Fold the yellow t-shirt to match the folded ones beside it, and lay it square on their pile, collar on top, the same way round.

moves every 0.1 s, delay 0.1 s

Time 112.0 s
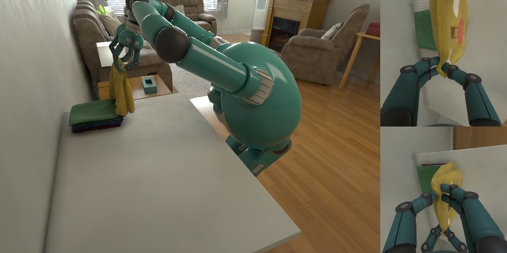C534 R422574495464592483586540532002t500481644i512500645m488500646e467539572 L433574465462592488586540533001t500504644i512487647m488486646e488537407

R487506495500500501500 L487506495500500501500
R487507495 L488507495
R488507496499500501500 L489507495
R489507496499500501500 L489507495500500501500
R489507496 L489507496
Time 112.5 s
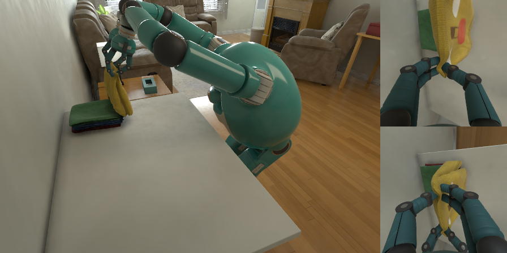C534 R415577492463591482585541532002t500481644i512500645m488500646e464542569 L426577463461591488585541533001t500504644i512487647m488486646e486540407

R489507496500500501500 L489507496499500501500
R489508496 L489508496
R489508496500500501500 L489508496500501501500
R489507496e498501495 L490508495500501501500
R490507496499500501500 L490507495
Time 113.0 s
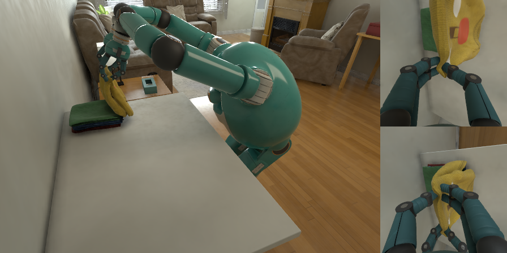C534 R409581490462591482585542532002t500481644i512500645m488500646e462544566 L420581461459591488585542532001t500504644i512487647m488486646e485543407

R491506496499500502500 L491506496
R491508497 L491507497499500501500
R491507497 L491507496
R491507497 L491507496500500501500
R492506497500500501500 L492506497
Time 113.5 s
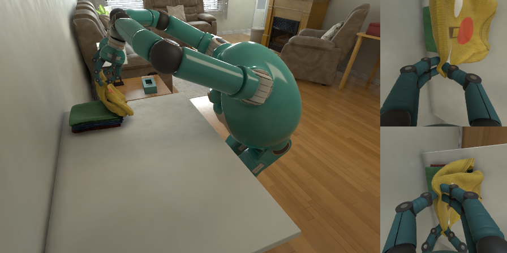C534 R404585488460590482584544532002t500481644i512500645m488500646e461546563 L415585458458590487584544532001t500504644i512487647m488486646e484545407

R493506497 L493506497500500501500
R494506497499500501500 L494506497
R494505497 L494506497
R494505498 L494505498
R495504498 L495504498499500501500
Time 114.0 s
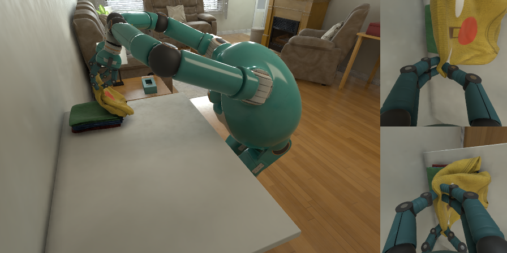C534 R400588486459589481583545532002t500481644i512500645m488500646e459548561 L411588457457589487584545532001t500504644i512487647m488486646e483548407

R497502499
hold
hold
hold
hold
R498501499 L498501499
